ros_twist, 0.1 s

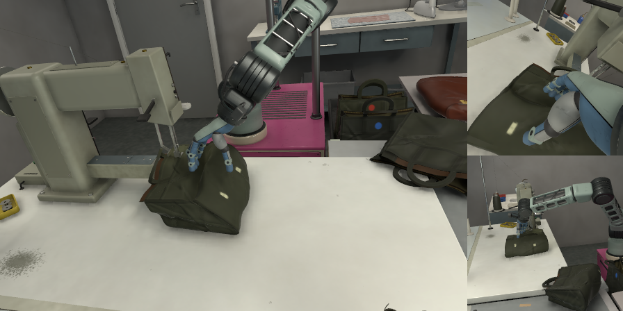R 914 5 881, 24 -1 -97, -4 -100 0, 72, tips 13 -3 105, 18 82 105, 3 82 105, -10 82 102, -23 82 89. Camera 1504 239 1265, -83 -25 -50, -21 97 -13

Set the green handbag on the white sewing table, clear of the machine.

twist: {linear: {x: -0.003, y: -0.007, z: -0.152}, angular: {x: 0.00, y: 0.00, z: 0.00}}
gripper: {position: 0.072}
thumb: {thumb_x: 0.000, thumb_y: 0.000, thumb_z: 0.000}
index: {index_x: 0.000, index_y: 0.000, index_z: 0.000}
middle: {middle_x: 0.000, middle_y: 0.000, middle_z: 0.000}
ring: {ring_x: 0.000, ring_y: 0.000, ring_z: 0.000}
little: {little_x: 0.000, little_y: 0.000, little_z: 0.000}
